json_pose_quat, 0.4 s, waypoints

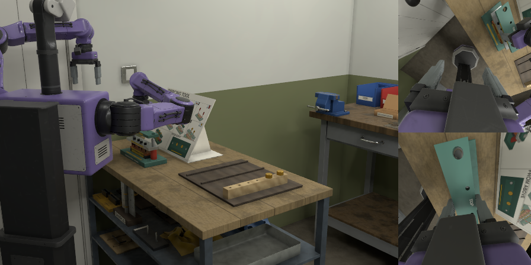R 565 -105 136, 0 0 -100, 73 -68 0, 50. L 462 89 361, 0 0 -100, 0 -100 0, 94. Base. Camera -1212 -800 621, 94 23 -26, 23 -97 -1
{"right": {"position": [0.565, -0.105, 0.136], "rotation": [0.002, -0.917, -0.399, 0.000], "gripper": 0.050}, "left": {"position": [0.462, 0.089, 0.361], "rotation": [0.000, -1.000, 0.000, 0.001], "gripper": 0.094}, "base": [0.000, 0.000, 0.000]}

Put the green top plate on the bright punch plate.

{"right": {"position": [0.563, -0.104, 0.127], "rotation": [0.002, -0.917, -0.399, -0.001], "gripper": 0.039}, "left": {"position": [0.461, 0.090, 0.361], "rotation": [0.000, -1.000, 0.000, 0.000]}}
